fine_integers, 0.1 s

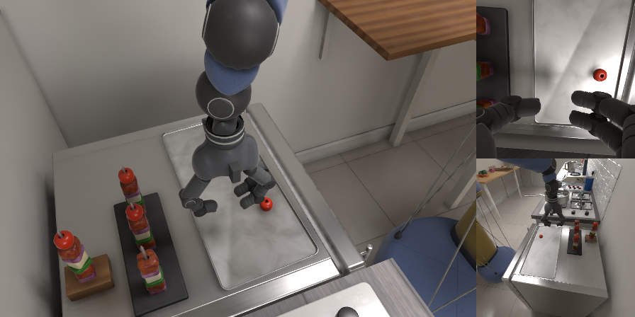R 867 -43 960, 1 0 -100, -100 -6 -1, 39, tips 0 -31 158, 15 30 160, -15 30 160. Camera 971 361 1548, -20 -64 -74, -95 31 -1
86718,-4261,96030,-22780,21492,-125,3879,0,-3132,15844,1517,2988,15975,-1517,3006,15996

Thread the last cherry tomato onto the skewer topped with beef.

82377,-6108,93778,-22768,21658,-55,3885,0,-3123,15847,1517,3000,15967,-1517,2969,15984
